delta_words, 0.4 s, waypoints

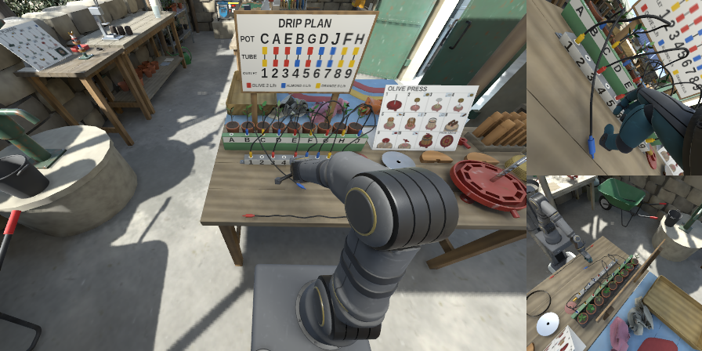R 125 565 482, 15 98 14, -3 -14 99, 12, tips 14 22 91, 15 56 92, 5 37 62. Base. Head 1 50. Camera 1491, 0 77 64, 100 0 0

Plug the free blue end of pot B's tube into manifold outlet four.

R right 58 down 44 near 15 tipnear 4 cw 23 tipleft 19 open 1t500500500i500500500m500500500 B500500500
